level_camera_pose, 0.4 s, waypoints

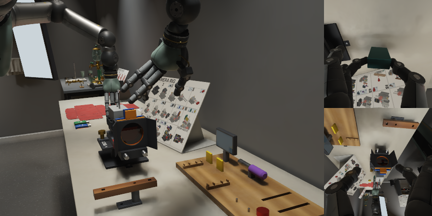R -6 127 776, -24 88 41, -87 -1 -50, 79, tips 0 -49 145, 23 101 131, 0 48 147, -23 102 129. L -235 281 1310, -1 100 0, -14 -1 99, 42, tips 0 33 144, 23 -78 145, 0 -27 146, -23 -78 145. Base. Camera 406, -1 21 98, 100 5 0
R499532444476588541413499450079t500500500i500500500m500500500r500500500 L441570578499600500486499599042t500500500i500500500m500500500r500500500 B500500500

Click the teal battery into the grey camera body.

R499532444476588541413499450080t500499500i500502498r500500501 L440556565499600500548500588028t500458480m500559456 B500499500
